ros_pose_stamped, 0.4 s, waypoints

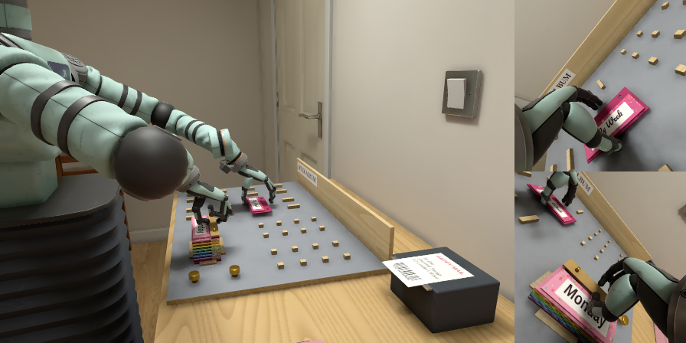R 377 -134 70, -2 0 -100, 99 -11 -2, 5, tips 15 25 91, 15 51 92, 4 34 54. L 542 65 37, 0 0 -100, -99 11 0, 67, tips 13 1 104, 18 -79 105, 3 -79 106. Base. Camera 271 -861 392, 27 92 -27, 96 -29 -4
right_pose: {position: {x: 0.3768, y: -0.1339, z: 0.0704}, orientation: {x: -0.746, y: -0.665, z: 0.007, w: 0.006}}
right_gripper: {position: 0.0052}
right_thumb: {thumb_x: 0.0148, thumb_y: 0.0248, thumb_z: 0.0907}
right_index: {index_x: 0.0153, index_y: 0.0509, index_z: 0.0916}
right_middle: {middle_x: 0.0045, middle_y: 0.0343, middle_z: 0.0536}
left_pose: {position: {x: 0.5417, y: 0.0651, z: 0.0374}, orientation: {x: 0.668, y: -0.744, z: -0.001, w: 0.000}}
left_gripper: {position: 0.0671}
left_thumb: {thumb_x: 0.0126, thumb_y: 0.0005, thumb_z: 0.1042}
left_index: {index_x: 0.0180, index_y: -0.0790, index_z: 0.1054}
left_middle: {middle_x: 0.0034, middle_y: -0.0793, middle_z: 0.1056}
base: {forward: 0.0000, left: 0.0000, turn_left: 0.000}

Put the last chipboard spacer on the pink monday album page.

right_pose: {position: {x: 0.3767, y: -0.1337, z: 0.0709}, orientation: {x: -0.746, y: -0.665, z: 0.007, w: 0.006}}
right_gripper: {position: 0.0000}
right_thumb: {thumb_x: 0.0147, thumb_y: 0.0308, thumb_z: 0.0883}
right_index: {index_x: 0.0163, index_y: 0.0451, index_z: 0.0887}
right_middle: {middle_x: 0.0047, middle_y: 0.0340, middle_z: 0.0529}
left_pose: {position: {x: 0.5418, y: 0.0655, z: 0.0287}, orientation: {x: 0.668, y: -0.744, z: 0.000, w: 0.000}}
left_gripper: {position: 0.0669}
left_thumb: {thumb_x: 0.0130, thumb_y: 0.0006, thumb_z: 0.1042}
left_index: {index_x: 0.0179, index_y: -0.0787, index_z: 0.1053}
left_middle: {middle_x: 0.0035, middle_y: -0.0795, middle_z: 0.1056}
base: {forward: 0.0000, left: 0.0002, turn_left: 0.000}
